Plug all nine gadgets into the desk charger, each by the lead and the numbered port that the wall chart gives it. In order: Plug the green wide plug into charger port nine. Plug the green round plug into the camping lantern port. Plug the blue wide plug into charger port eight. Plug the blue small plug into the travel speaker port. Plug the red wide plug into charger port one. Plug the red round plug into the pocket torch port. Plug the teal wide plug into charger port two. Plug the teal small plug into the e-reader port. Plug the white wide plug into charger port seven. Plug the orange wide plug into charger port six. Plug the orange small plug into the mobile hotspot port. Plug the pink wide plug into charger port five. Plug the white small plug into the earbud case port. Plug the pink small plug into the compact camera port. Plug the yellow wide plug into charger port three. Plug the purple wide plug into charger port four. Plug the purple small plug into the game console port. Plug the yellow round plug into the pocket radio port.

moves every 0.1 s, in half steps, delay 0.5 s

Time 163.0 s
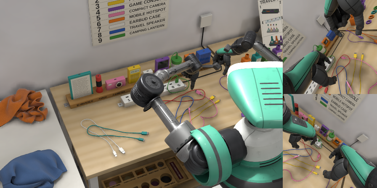C541 R592777607490598484442507581027t515518625i515575625m506544574r490540566l478540559e678770563 L561789597500600501498501400028t515483625i516422626m506456574r490460566l479461560e506721508

R488490478481474515500t501509498i501493498m500500498r500500499l501500499 L479512451497442500500t500499500e514488503
R488488478481474518500t500502500i499500500m501500500r500500501l501500500 L479510451497442500500
R488490478480474516500t500503500i500497500r500500499 L479512451497442500500t500499500
R488490478480474516500t499497501i499504501m500500501r500500501 L478514450499442501500
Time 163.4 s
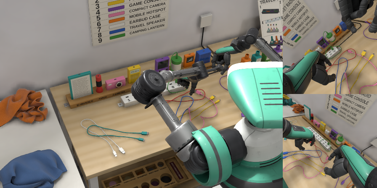C541 R589775602484594469427510568014t515526624i515566625m506543574r490540566l478540559e676771563 L556791587501600500538500407018t515477625i515431626m506456574r490460566l479461560e507715506

R487490480481474515500 L476516448497442500500
R487492477481476515500 L474526442497444500500e505504506
R487490477481476515500 L473538435497446500500
R488490478483476514500 L473546432499454501500
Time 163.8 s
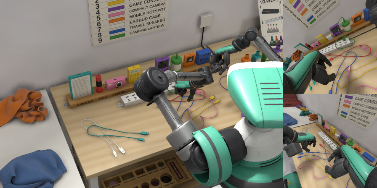C541 R587772597481587454415510552007t516531623i516562624m506543573r490540565l479540559e673773564 L551793577500600501572500430015t515475625i516433626m506456574r490460566l479461560e509712506

R488490481484480512500 L473550435499462501500
R491494487488484508500 L478542450497472500500
R495496491491490505500 L484532465497482500500
L494516481500492500500
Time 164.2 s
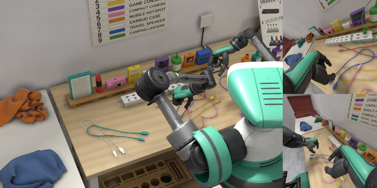C541 R584770592482577439407506535011t515529624i515565625m506543574r490540566l479539559e668776565 L546797567501600501593500464015t515474624i516433626m506456574r490460566l479461560e510713507

R500500497499498501500 L497506491500496500500
L500500497
hold
hold
